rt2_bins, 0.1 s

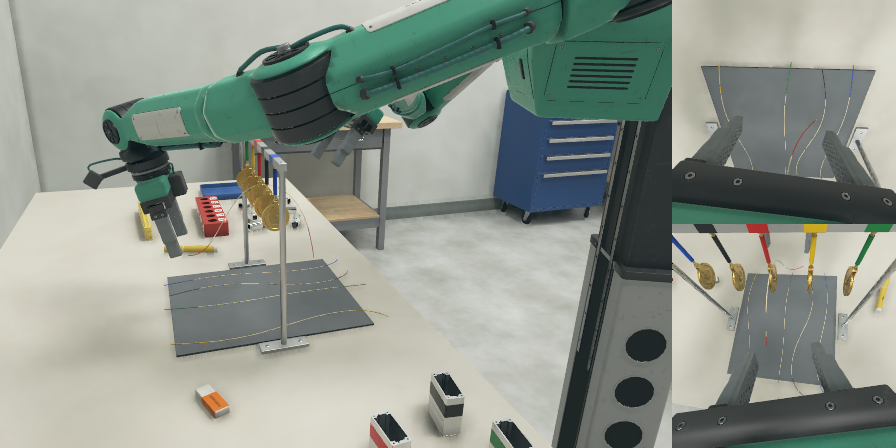R 461 -41 1119, 46 41 -79, 67 -74 1, 60. L 700 126 993, -24 -8 -97, 30 -95 0, 90. Base. Camera 313 949 1338, 12 -93 -34, -99 -14 2

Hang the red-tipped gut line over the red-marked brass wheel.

0 128 128 128 128 128 128 116 129 130 141 131 121 129 46 128 128 128
